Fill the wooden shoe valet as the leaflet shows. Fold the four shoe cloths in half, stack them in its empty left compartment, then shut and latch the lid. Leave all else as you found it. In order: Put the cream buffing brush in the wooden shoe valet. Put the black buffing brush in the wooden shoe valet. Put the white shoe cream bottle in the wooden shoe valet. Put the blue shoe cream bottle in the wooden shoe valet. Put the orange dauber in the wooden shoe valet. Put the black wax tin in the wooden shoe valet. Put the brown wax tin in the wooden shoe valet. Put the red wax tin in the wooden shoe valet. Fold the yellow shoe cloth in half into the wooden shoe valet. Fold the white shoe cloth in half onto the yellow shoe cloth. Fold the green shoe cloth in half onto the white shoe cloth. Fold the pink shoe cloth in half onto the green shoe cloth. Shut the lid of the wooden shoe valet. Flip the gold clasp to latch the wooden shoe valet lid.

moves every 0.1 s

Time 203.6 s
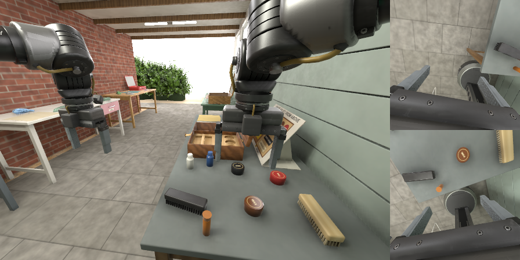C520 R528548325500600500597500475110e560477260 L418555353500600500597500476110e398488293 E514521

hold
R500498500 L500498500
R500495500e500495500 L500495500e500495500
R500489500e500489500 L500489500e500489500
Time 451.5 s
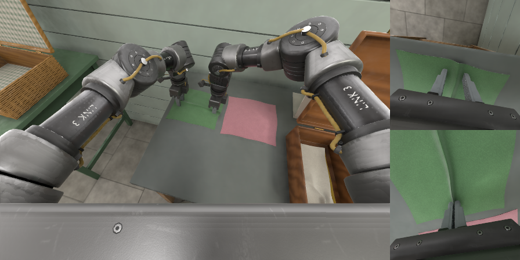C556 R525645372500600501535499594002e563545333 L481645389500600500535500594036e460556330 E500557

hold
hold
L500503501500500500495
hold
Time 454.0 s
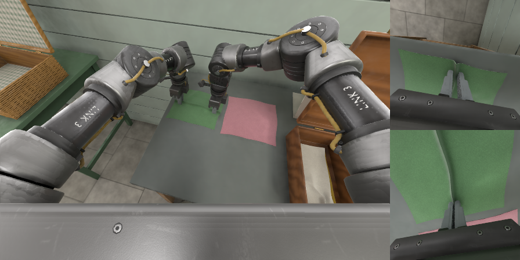C557 R524645372500600501535499594002e563545333 L481645389500600500535500594012e461557330 E500557

hold
L500503500500500500496
hold
hold
hold
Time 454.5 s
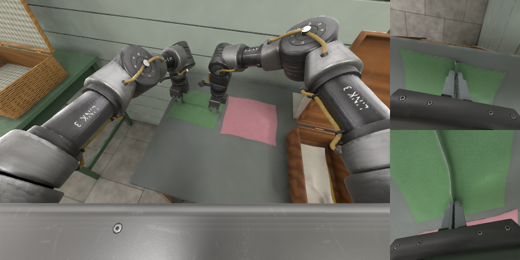C557 R524645372500600501535499594002e563545333 L481645389500600500535500594006e461557330 E500557

L500503500500500500495
hold
hold
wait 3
R501499500499501500500 L499499499499501499500
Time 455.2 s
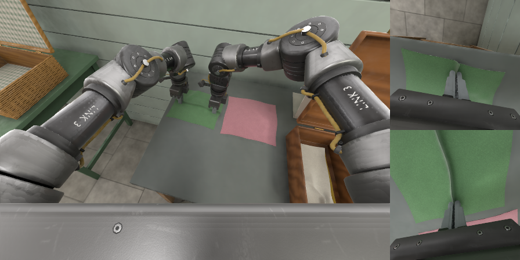C557 R524645372500600501535499594002e563545333 L481645389499600501535500594002e461557330 E500557

R500495500499502500500 L499495499
R500488501 L499488500499501499500
R500483500 L500483500
R500480499 L500480499
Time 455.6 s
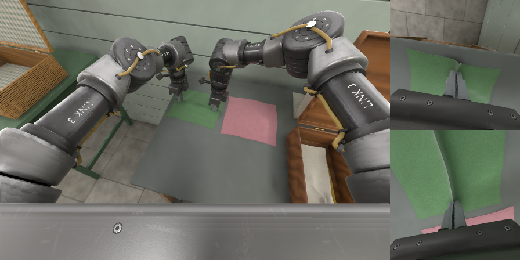C557 R525641372500600500537500593002e563542333 L481641389501600499537500593002e459553330 E500557

R500481499 L500481499
R500481501 L499481501
R500482500 L500481500
R500480500 L500480500
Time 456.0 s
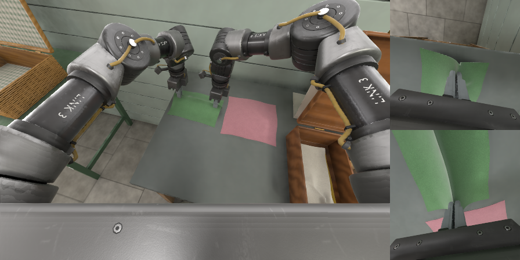C557 R525633372500600500537500593002e565537332 L481633389501600499537500593002e458546331 E500557

R500478499 L500478500
R500476500 L500476499e500487499
R501475500e501480497 L500475499e499487499
R500475500 L499475500e500483498
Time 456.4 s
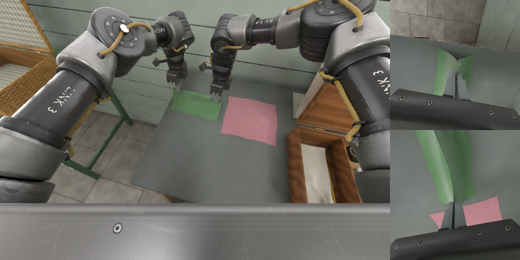C557 R525624372500600500537500593002e565531331 L480624389501600500537500593002e457540331 E500557

R500475499 L499475500e500482498
R498476496 L498476497500501500500e496482498
R496477491500502500500 L496477494500502500500
R490481483499504500500 L491481489499503500500
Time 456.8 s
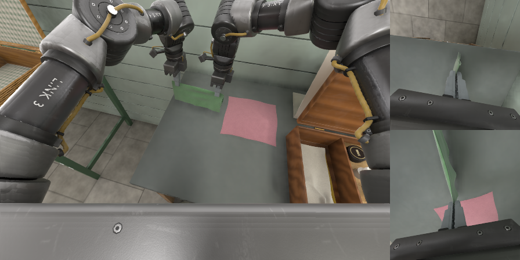C557 R524614370500600500538500593002e566523330 L480614388501600500538500593002e454532330 E500557

R485484476499505500500 L488484484499505500500
R482488471500506500500 L485488481500506500500
R481490469500507500500 L485490479500507500500
R481490469499507500500 L486490479500507500500
